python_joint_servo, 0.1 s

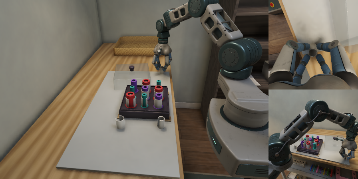R joints 90 -37 46 78 0 57 5, 342 -543 59, 0 0 -100, 53 -85 0, 34, tips 0 -26 157, 27 0 158, 0 27 157, -28 0 158. Torso joints 578. Base. Camera 370 536 552, 12 -84 -52, -99 -12 -4
arm.servo_j([1.579, -0.650, 0.796, 1.355, -0.008, 0.990, 0.086])
arm.gripper.move(0.034)
arm.move_thumb(0.000, -0.026, 0.157)
arm.move_index(0.027, 0.000, 0.158)
arm.move_middle(0.000, 0.027, 0.157)
arm.move_ring(-0.028, 0.000, 0.158)
torso.move(0.578)
base.move(0.000, 0.000, 0.000)

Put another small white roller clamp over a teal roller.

arm.servo_j([1.581, -0.656, 0.796, 1.367, -0.001, 0.970, 0.093])
arm.gripper.move(0.025)
arm.move_thumb(0.000, -0.021, 0.157)
arm.move_index(0.022, 0.000, 0.158)
arm.move_middle(0.000, 0.022, 0.157)
arm.move_ring(-0.023, 0.000, 0.158)
